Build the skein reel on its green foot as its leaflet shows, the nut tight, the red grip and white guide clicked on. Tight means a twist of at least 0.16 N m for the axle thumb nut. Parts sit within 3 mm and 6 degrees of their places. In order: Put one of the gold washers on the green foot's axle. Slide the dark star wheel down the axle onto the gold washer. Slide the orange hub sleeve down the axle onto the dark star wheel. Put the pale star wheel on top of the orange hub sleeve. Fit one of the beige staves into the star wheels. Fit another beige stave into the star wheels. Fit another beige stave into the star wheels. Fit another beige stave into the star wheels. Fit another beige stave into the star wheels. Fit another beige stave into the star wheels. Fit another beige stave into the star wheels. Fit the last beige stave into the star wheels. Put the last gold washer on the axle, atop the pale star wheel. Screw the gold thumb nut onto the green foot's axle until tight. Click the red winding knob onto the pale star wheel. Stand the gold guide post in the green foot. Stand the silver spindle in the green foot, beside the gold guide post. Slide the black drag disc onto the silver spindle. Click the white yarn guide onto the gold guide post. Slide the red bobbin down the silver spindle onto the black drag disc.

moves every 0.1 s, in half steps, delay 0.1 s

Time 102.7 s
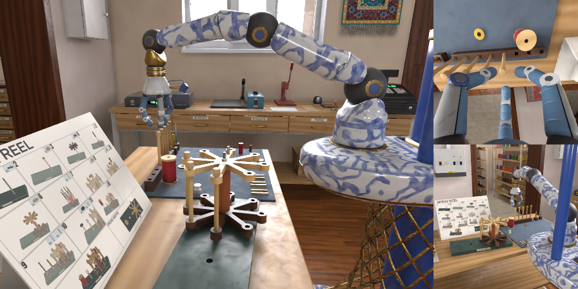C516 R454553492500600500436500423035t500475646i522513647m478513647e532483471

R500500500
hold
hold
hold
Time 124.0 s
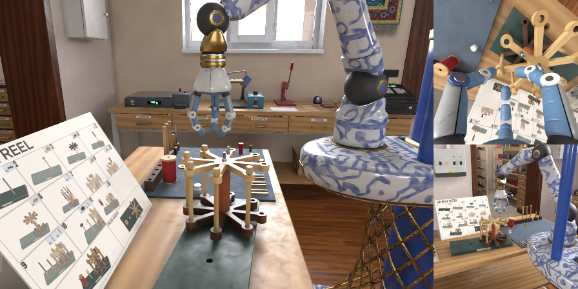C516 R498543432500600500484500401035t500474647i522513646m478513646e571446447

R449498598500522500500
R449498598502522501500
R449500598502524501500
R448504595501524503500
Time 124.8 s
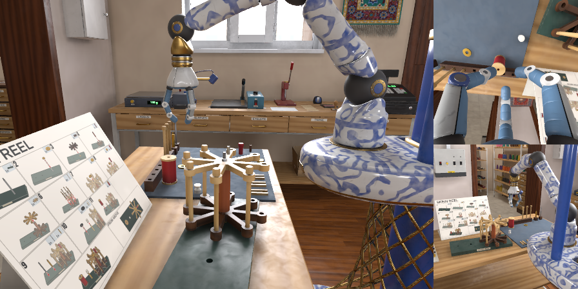C516 R476545474501600500452500412035t500474647i522513646m478513646e553456458

R450516596502522501500
R448516595502522501500
R448518595501524503500
R450520596501524503500
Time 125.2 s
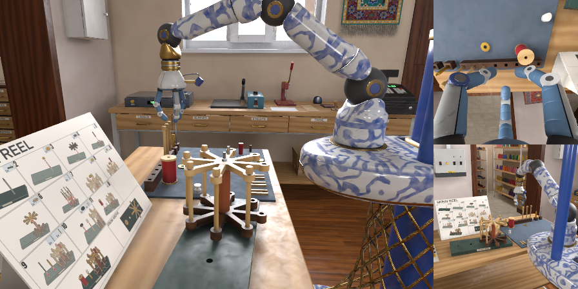C516 R465548495501600500438500421035t500474647i522513646m478513646e541468468

R452518588501522503500
R461518570501516503500
R474516550501510503500
R487510525500506500500
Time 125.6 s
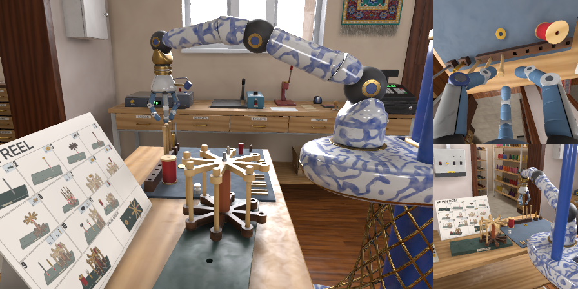C516 R456552512500600500427500431035t500474647i522513646m478513646e532485481

hold
R498500499
R500498500501500503500
hold
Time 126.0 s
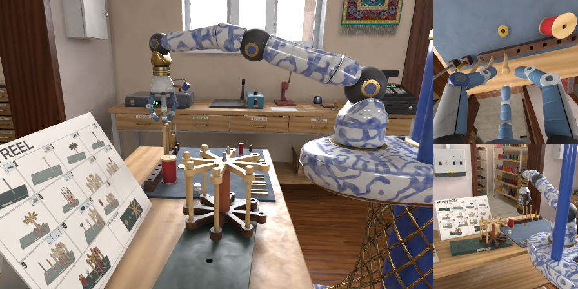C516 R455553514500600500426500433035t500474647i522513646m478513646e531491485

hold
R498514499t500503500i498499500m502499500
R498530499t500505500i496498500m504498500
R498536499t500505500
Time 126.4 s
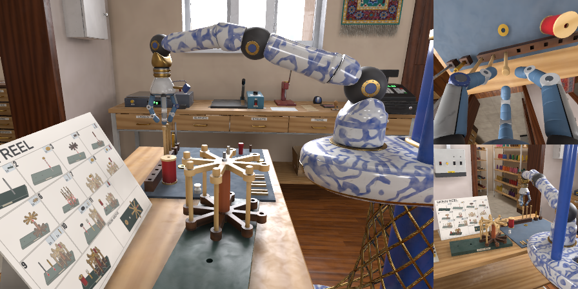C516 R455555514500600500426500433033t500476647i521513646m479512646e531490485

R500534500t500505500i496497500m504498500
R500520500t500505500i496497500m504498500
Rt500505500i496497500m504497500
Rt500505500i496498500m504497500
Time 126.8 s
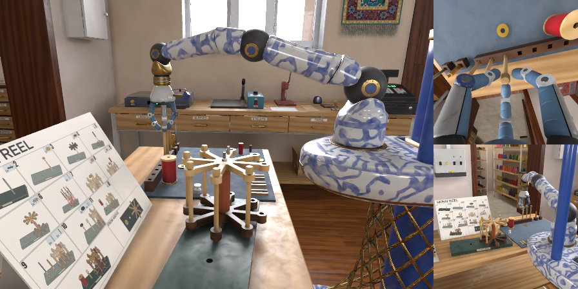C516 R455561514500600500426500433021t500482647i517510646m483510647e530491484

Rt500505500i496498500m504497500
Rt500505500i496498500m504498500
Rt500505500i496497500m505498500
Rt500502499i496498498m504498498
Rt500505497i492495495m508495495
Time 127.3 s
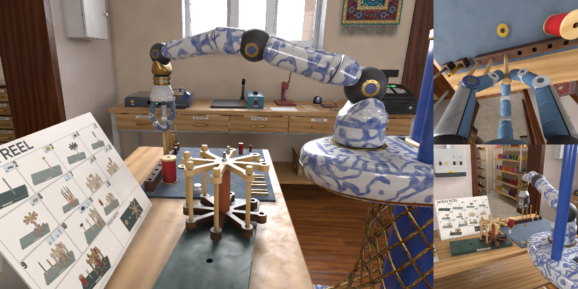C516 R455561514500600500426500433012t500488647i513508647m487508647e530491484

Rt500509494i487493492m513492492
hold
R500496500i488494493m512494493
R500478500
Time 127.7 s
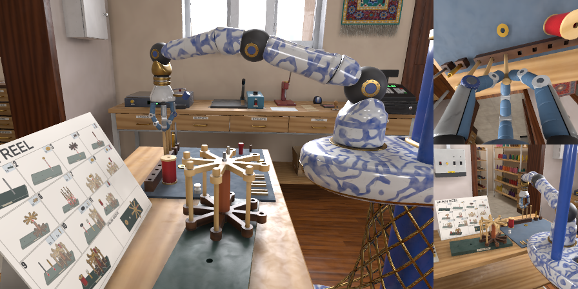C516 R455561514500600500426500433010t500488646i512507646m488507646e530491484

R503454499
R505430496500498500500
R509414489
R523416467500492500500e520440468
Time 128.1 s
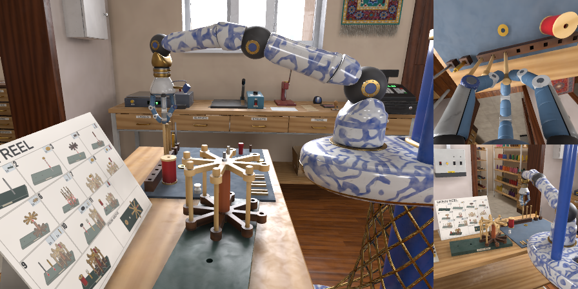C516 R455552514499600500426500432010t500489646i512507646m488507646e531489484

R539428444501486498500
R549436432501486498500
R552440431498486499500
R552442431498484499500
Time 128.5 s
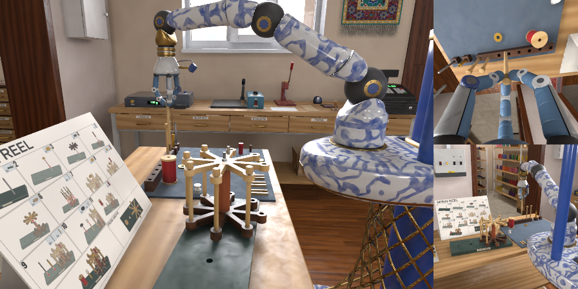C516 R462536503499600501432500427010t500489646i512507646m488507646e539472474

R552442428501484498500
R554446425501484498500
R554452425499482497500
R556458424499482497500
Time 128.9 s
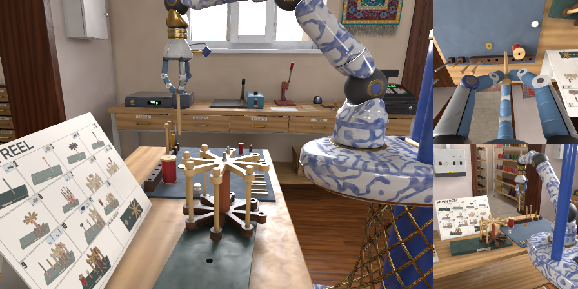C516 R473524488499600500441500419010t500489646i512507646m488507646e552456465

R557466420499482497500
R559474417499482497500
R561482418499482497500
R562490416501480498500
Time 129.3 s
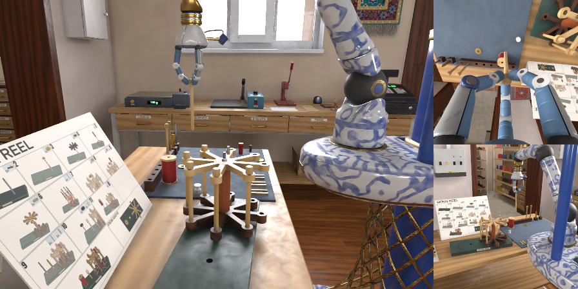C516 R486516471499600500453500412010t500489646i512507646m488507646e566447459

R560496415500480500500
R561498413498480499500
R560498415499482497500
R559500417499482497500
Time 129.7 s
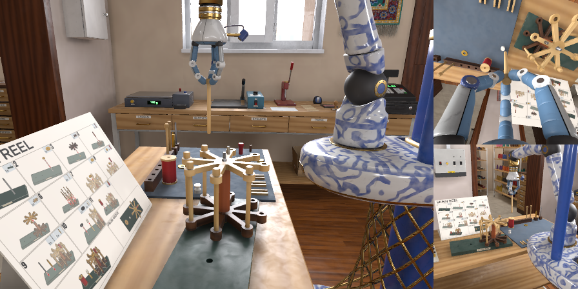C516 R499515452499600500466500406010t500489646i512507646m488507646e580441457

R556504422499482497500
R543512442498486499500
R527518465498492499500
R512514484
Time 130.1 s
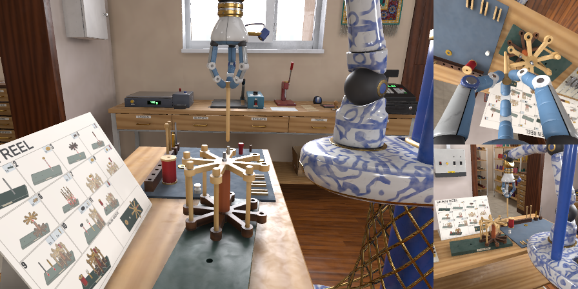C516 R509515437499600500478500403010t500489646i512507646m488507646e588438457

R503504495
hold
R500500500
hold
R501504498
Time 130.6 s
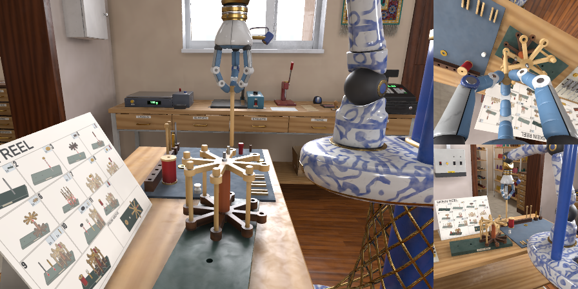C516 R512518434500600500480500402010t500489646i512507646m488507646e588438457

R499508497
R499510497
R498510499
R500510500
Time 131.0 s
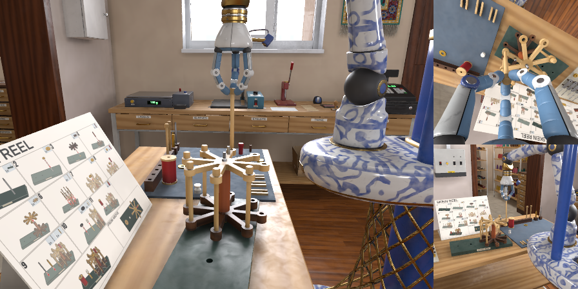C516 R512519433500600500480500402010t500489646i512507646m488507646e588438457

R500512500
R500512500
R500510500
R502506501
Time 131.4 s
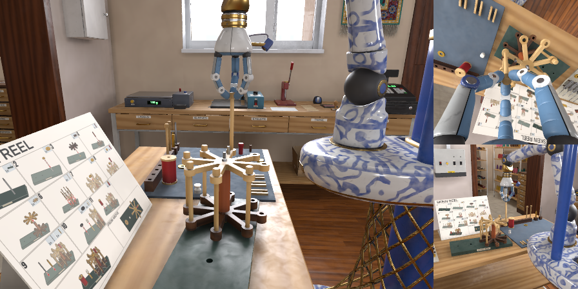C516 R512522433500600500480500402010t500489646i512507646m488507646e587439456

hold
hold
hold
R499518502
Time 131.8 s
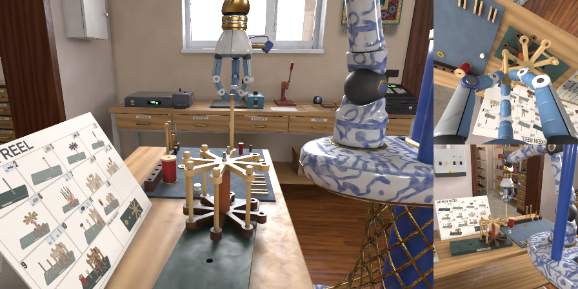C516 R512523433500600500480500402010t500489646i512507646m488507646e587439456

R499540502
R499560502497498501500
R499572502e482508484
R501578503e476510478
